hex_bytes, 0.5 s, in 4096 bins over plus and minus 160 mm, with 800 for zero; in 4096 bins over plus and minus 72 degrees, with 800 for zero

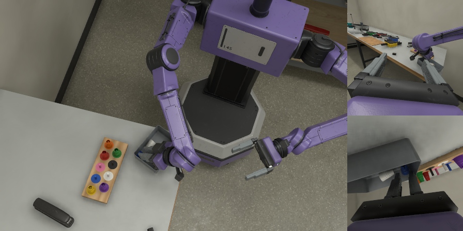R 5 1485 539, -66 69 31, -55 -16 -82, 23. L 328 1355 465, -92 7 -38, -37 5 93, 94. Camera 1530, 7 90 42, 100 -7 0

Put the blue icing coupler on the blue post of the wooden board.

8637ED85C800800800C23800800800800800800000
